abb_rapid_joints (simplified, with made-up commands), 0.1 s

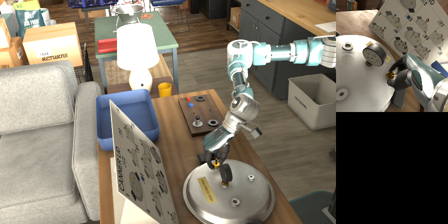R joints 87 32 -95 99 50 -71 75, 611 -34 64, 0 0 -100, 100 -1 0, 10, tips 11 28 124, 19 62 125, 6 45 70, -10 42 62, -21 41 56. Torso joints 613. Base. Camera 988 662 829, -25 -79 -57, -94 34 -6
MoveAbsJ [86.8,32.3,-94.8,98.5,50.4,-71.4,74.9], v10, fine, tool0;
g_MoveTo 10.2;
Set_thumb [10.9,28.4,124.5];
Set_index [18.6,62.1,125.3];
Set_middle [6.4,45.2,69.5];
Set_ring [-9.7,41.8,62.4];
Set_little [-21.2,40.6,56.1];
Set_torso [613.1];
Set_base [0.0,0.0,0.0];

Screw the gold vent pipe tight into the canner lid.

MoveAbsJ [86.8,32.3,-94.8,98.5,50.5,-71.5,75.0], v10, fine, tool0;
g_MoveTo 0.0;
Set_thumb [19.8,45.0,119.5];
Set_index [18.1,47.1,120.6];
Set_middle [6.4,45.1,68.7];
Set_ring [-9.8,41.8,62.6];
Set_little [-21.7,40.6,56.2];
Set_base [-0.1,0.0,0.0];
